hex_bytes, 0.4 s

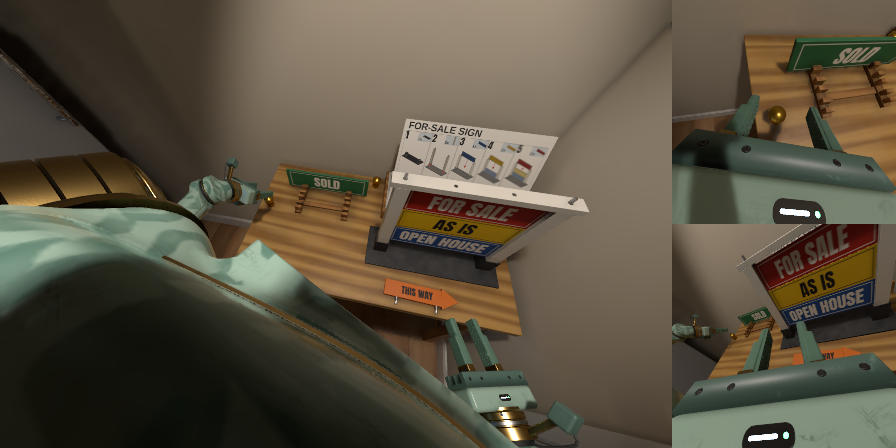R 234 453 58, -6 18 98, 97 23 1, 36. L -264 611 525, 39 67 63, 85 0 -53, 66. Base. Head 38 58. Camera 717, 0 85 53, 100 0 0

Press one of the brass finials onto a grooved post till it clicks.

800800800800800800AD56B57FBA9B800800800667800800800800800
